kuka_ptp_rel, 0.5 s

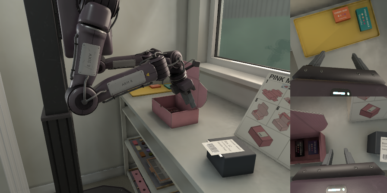R joints -21 7 -3 129 -16 -82 23, 417 -200 152, 43 -1 -90, 0 -100 1, 35. L joints 6 20 -10 94 33 -92 44, 494 369 93, 12 31 -94, 93 -37 0, 89. Torso joints 821. Base. Camera -40 -933 477, 31 89 -32, 94 -34 -3

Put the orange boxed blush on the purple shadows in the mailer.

R: PTP_REL {A1 -0.08, A2 0.02, A3 0.01, A4 0.08, A5 0.00, A6 0.03, A7 0.01}
L: PTP_REL {A1 14.75, A2 -1.42, A3 11.04, A4 -24.62, A5 -2.54, A6 6.82, A7 0.47}
